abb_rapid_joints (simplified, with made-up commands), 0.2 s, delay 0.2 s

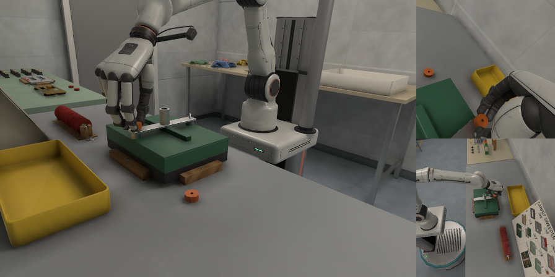R joints -2 13 95 9 46 -47, 693 92 937, 0 -1 -100, 90 43 -1, 21, tips 21 45 176, 33 87 178, 8 86 177, -15 60 80, -31 60 72. Torso joints 362. Camera 1016 686 1145, -65 -67 -35, -73 68 4
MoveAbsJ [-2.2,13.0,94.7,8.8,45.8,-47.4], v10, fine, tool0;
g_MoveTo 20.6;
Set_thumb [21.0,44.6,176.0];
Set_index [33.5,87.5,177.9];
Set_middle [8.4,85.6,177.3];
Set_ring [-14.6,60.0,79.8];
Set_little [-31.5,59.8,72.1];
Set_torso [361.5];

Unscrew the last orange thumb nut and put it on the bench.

MoveAbsJ [2.7,20.8,84.3,17.8,67.1,-89.0], v300, fine, tool0;
g_MoveTo 6.1;
Set_thumb [21.5,54.1,173.6];
Set_index [32.3,81.0,176.1];
Set_middle [8.4,81.0,175.6];
Set_ring [-14.9,60.4,79.7];
Set_little [-30.6,59.3,72.3];
